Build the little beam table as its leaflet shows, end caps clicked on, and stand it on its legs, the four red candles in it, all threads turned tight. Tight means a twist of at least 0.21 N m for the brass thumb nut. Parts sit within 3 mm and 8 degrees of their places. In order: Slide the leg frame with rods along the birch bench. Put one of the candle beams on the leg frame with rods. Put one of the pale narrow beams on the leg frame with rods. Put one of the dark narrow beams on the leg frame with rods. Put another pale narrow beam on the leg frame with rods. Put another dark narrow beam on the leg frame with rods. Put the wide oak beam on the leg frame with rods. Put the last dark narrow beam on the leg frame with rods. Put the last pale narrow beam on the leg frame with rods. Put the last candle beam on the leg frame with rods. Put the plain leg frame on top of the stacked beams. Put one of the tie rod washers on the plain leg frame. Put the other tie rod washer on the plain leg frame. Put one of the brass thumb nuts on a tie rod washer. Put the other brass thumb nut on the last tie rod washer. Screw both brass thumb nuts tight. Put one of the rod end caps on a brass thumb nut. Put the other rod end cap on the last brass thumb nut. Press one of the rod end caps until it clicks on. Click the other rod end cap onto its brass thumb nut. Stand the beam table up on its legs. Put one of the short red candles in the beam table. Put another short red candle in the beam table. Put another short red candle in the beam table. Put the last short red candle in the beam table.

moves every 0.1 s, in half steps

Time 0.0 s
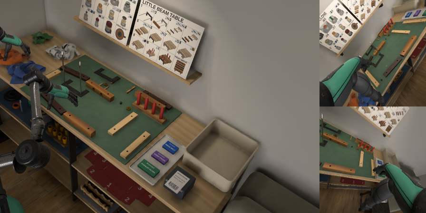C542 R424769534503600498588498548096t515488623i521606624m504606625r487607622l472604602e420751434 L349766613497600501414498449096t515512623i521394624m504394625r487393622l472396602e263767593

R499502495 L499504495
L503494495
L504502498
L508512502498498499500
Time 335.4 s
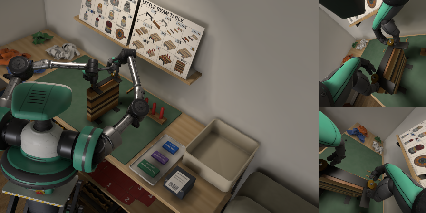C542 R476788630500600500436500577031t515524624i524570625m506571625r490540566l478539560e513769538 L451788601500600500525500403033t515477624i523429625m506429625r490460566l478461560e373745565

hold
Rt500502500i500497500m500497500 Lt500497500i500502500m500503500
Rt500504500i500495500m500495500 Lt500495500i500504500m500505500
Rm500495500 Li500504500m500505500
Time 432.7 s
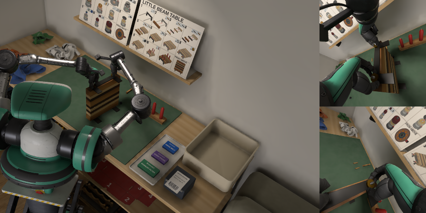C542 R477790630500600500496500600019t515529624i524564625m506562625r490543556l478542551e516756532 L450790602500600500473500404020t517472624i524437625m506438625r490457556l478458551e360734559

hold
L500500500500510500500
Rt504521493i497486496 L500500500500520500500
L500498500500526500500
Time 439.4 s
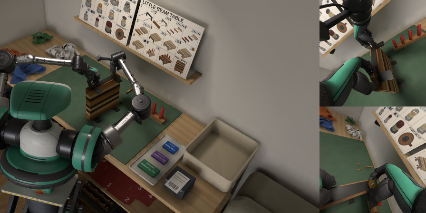C542 R476790630500600500491500600018t509530623i524562625m507565625r490541557l478541552e516757532 L450790602500600500457500410019t516469623i524435625m506436624r490458556l478458551e356736561

Rt511522493i498490497l500501499 Lr500499500
Rm499489496r499501499 Lt502473489i498514495m500511495
Rt512521494r499502499 Lt501480493i499510497m500508497
Rm500489496
Rt511520494 Lt501479493i498511497m500509497
R502502501500502500500m500490496 Lt502474490i498513496m500511495
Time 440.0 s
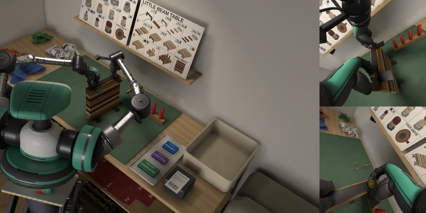C542 R476790630500600500496500600019t512529624i525562625m506564625r490543556l478542551e516756532 L450790603500600500457500410020t515470623i524435625m506436624r490457556l478458551e356736561

Ri497491497 Lt502470487i497515495m500513494
Rt510520494 L503500499t501477492i498512496m500510496
Lt502475491i498513496m500511496
Rt511521493i498490497 Lt502472489i498515495m500513495
Lt503468486i498517494m500515494
hold
Lt503469486i498516494
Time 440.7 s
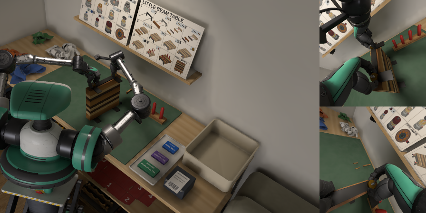C542 R476790630500600500496500600019t513529624i524562625m506564625r490543556l478542551e516756532 L450790603500600500457500410019t515469623i524435625m506436624r490457556l478458551e356736561

Lm499514493
hold
L501500498t503470487m500514494
Rt510522492m500489495
Rt508517495i498492497m500492497 Lt502474489i497514495m501512495
Rt503506499i499497499m500497499 Lt503471488i497516495m500514494
Rt500499500i500501500m500501500
Rt500499500i500502500m500501500 Lm499514494
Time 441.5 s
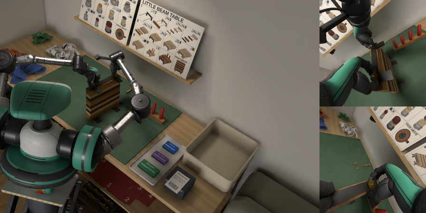C542 R476790631500600500496500600022t513527624i524563625m506565625r490543556l478542551e516756532 L450790602500600500457500410019t515469623i523435625m507435624r490457556l478458551e356736561

Rt500498500i500502500m500502500
Rt501498500i500503500m500503500
Rt501495500i500507500m500506500r500499501l500499501 Lt501478492i498512496m500510496r500500499
Rt502493500i500507500r500499502l500500503 Lt501482494i499511497m500509497
Rr500498506l500499504
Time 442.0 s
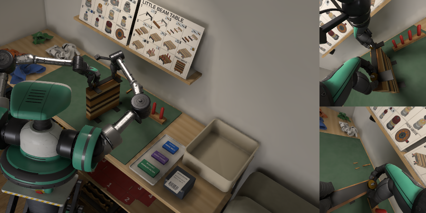C542 R476790631500600500497500600032t514523624i524570625m506571625r490542557l478541552e516756532 L450790602500600500457500410020t515470624i523435625m506435624r490457556l478458551e356736561

Rt502495500r500499504l501498506
Rr500499506
Rt502499501r500499505l501499502 Lt501480493i498511496m500509496
Rt500502500l500500502 Lt502476491i498512495m500511495
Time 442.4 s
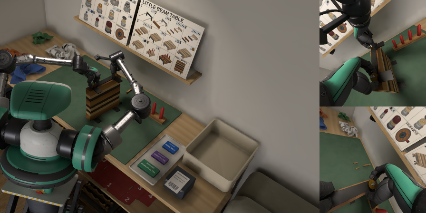C542 R476791631500600500496500600038t515519624i524572625m506572625r490541564l478540558e516756532 L450790602500600500457500410020t515470624i524435625m506436624r490457555l478458551e356736561

Rr500500502 Lt502477492i498512496m500510496
Rt499502500r500500501 Lt502478492
Rl501500501 Lt502476491m500510496
Lt501488496i499506498m500505498
Lt499500500i500501500m500501500
Lt500501500i500499500m500499500
Lt500502500i500499500m500499500
Li500498500m500498500
Lt500502500i500497500m500497500
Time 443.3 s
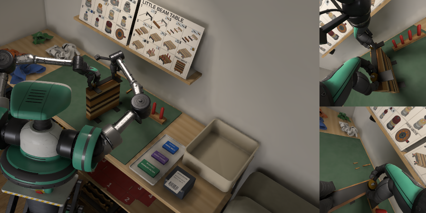C542 R476790631500600500496500600035t515521624i524572625m506572625r490540566l479540559e516756532 L450790602500600500457500410025t515473624i524433625m506433624r490457555l478458551e356736561

Lt500504500i500495500m500496500
L500500500t500503500
Li500496500m500499500
hold
hold
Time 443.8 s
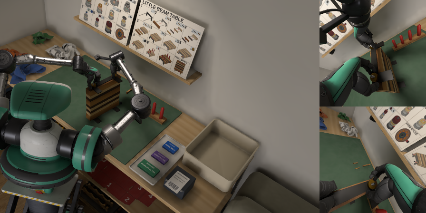C542 R476790631500600500496500600035t515521624i524572625m506572625r490540566l479540559e516756532 L450790602500600500457500410031t515476624i524428625m506430624r490457555l478458551e356736561

hold
R503498499t500501500 L501500503500472500500t500502501i500500501m501498501r500503511l501502509
R505498499 L500500504500446500500
L501500503500430500500e562476481
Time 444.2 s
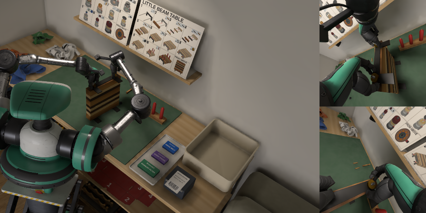C542 R477790630500600500497500600035t516522624i524572625m506572625r490540566l479540559e516756532 L450790603500600500479500402034t515477624i524428625m507429625r490460565l479461559e360735560

Re500494496 L502500501500434500500i500501500
L500500500500456500500
Ri499497500m500497500 Lt500498500i500503500m500502500
Rt499505499i499498500m500498500 Lt500495499i499502500r500500499
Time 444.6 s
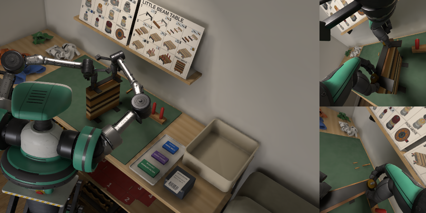C542 R477790631500600500497500600035t516521625i524570625m506570625r490540566l479540559e516755531 L450790603501600500505500400032t515477625i524430625m507429625r490460566l479460560e368733557

Rt500514497i499494499m500495498r500500498l500500498 L500500500499500502500t501488497i499505499m499505498r500500497l500500498
Rt501523494i499491498m499492497r500500497 Lt500499500i500501500m500501500r500499500l500501500
Rt501522494i499490498m499491497l501500497 Lr500500501
Rt501513497i499493499m500495499r500500497 Lt501503501m500499501
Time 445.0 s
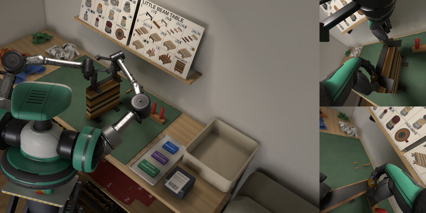C542 R477790630500600500496500600021t516530623i523566625m506565623r490540563l479540557e516755531 L450790603500600500505500400028t515474624i524432625m507431625r490460566l479461560e368733557

Rt501511498r500500497l501501498 Li500502500m500502500
Rt502521493i499489497m500492498l500500498 Li500505500m500505500
Rt502522492m500492497r500500497l500500498 Lt500501500
Rt503526491i499486496m499489497r500501497l500500498 L500502500i500505500m500505500
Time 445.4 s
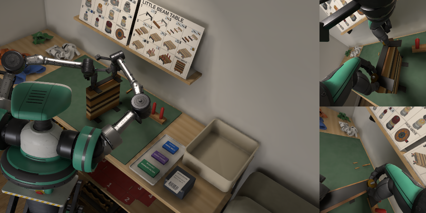C542 R477790630500600500496500600020t515530623i524566625m506565624r490540560l479540554e516755531 L450790603500600500505500400025t515475624i524435626m507435625r490460566l479461560e368733557

Rt503526490m500489496r500501498l500501498 Lt500493499i499503499m500502499
Rt503527489i498485495m500488496 Lt502477493i498510497m499509496r500500497l500499498
Rt503528489r500501499 Lt504463485i497517493m499516492l501500497
Rt503529488i497484495 Lt505461482i497520492m499518491r500500497l501499497
